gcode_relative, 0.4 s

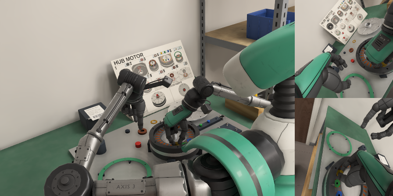R 421 35 107, 0 -1 -100, 45 89 -1, 1, tips 17 35 124, 16 57 125, 7 45 63, -10 43 56, -22 42 51. L 469 147 215, -1 1 -100, -91 41 1, 36, tips 15 -21 124, 24 -73 125, 6 -72 125, -10 -40 66, -21 -39 60. Base. Camera -269 554 742, 76 -46 -46, -56 -83 -9

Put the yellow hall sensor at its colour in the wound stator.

T1 G91 G1 X-0.3 Y0.0 Z-2.5 A0.0 B0.0 C0.0 S0.0
